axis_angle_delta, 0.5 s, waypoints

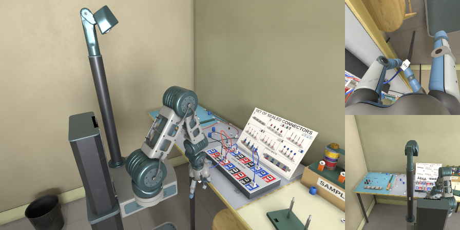R 330 -26 3, 33 29 -90, -46 88 12, 13, tips 0 -14 157, 106 0 152, 0 18 157, -106 0 151. Base. Camera -129 -678 731, 39 83 -40, 89 -45 -5

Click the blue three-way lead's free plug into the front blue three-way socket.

position: 3.3 -0.5 11.1; rotation: -0.58 0.52 -0.63 7.1; gripper: 0.0; thumb: 0.0 0.5 -0.2; index: -0.3 0.0 0.1; middle: 0.0 -0.9 -0.4; ring: 0.4 0.0 0.2
base: 0.0 0.0 0.0
